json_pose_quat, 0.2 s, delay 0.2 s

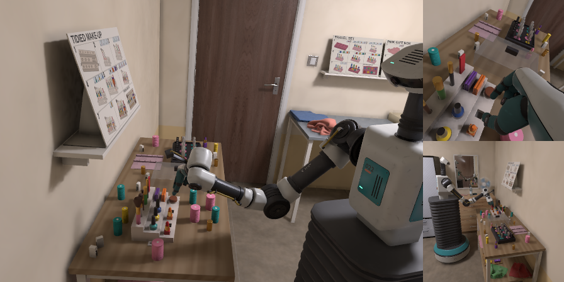R 555 -402 134, 34 -6 -94, -19 -98 -1, 15, tips 15 26 124, 16 68 125, 6 43 74, -10 40 66, -22 39 59. Base. Camera 718 558 751, -27 -88 -39, -96 26 8
{"arm": {"position": [0.555, -0.402, 0.134], "rotation": [0.011, 0.980, -0.096, 0.177], "gripper": 0.015, "thumb": [0.015, 0.026, 0.124], "index": [0.016, 0.068, 0.125], "middle": [0.006, 0.043, 0.074], "ring": [-0.010, 0.040, 0.066], "little": [-0.022, 0.039, 0.059]}, "base": [0.000, 0.000, 0.000]}

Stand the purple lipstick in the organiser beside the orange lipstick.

{"arm": {"position": [0.555, -0.405, 0.132], "rotation": [0.010, 0.980, -0.096, 0.176], "index": [0.015, 0.068, 0.125], "ring": [-0.010, 0.040, 0.065], "little": [-0.021, 0.039, 0.059]}, "base": [0.014, -0.069, -0.084]}
